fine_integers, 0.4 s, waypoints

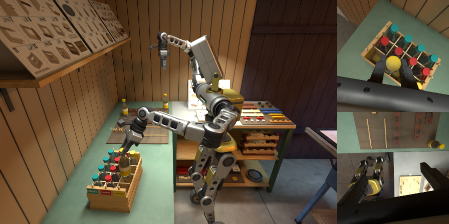R 301 -354 507, 0 0 -100, 0 -100 0, 110. L 601 300 288, 56 7 -82, 14 -99 0, 28. Base. Camera 527 1002 826, -17 -88 -45, -98 19 0
30120,-35448,50692,31398,9,-12,11000,60147,30014,28755,-29583,-2024,-9184,2782,0,0,0

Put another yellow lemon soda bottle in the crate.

30085,-35480,50690,31399,8,-7,11000,60034,29922,22915,-29587,-2011,-9168,0,-1,-2,-2
